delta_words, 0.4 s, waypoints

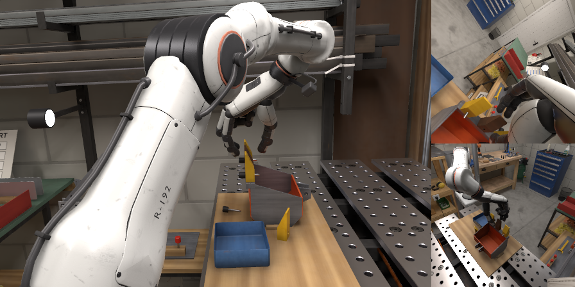R 72 224 853, 2 93 37, -100 0 7, 44, tips 22 33 177, 33 98 178, 9 98 178, -14 57 94, -30 55 84. Base. Camera 1373, -1 24 97, 100 5 0

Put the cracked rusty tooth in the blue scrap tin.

R right 1 down 37 tipaway 0 close 7t500506499i500496500m500497500r500501498l501500499 B500500500
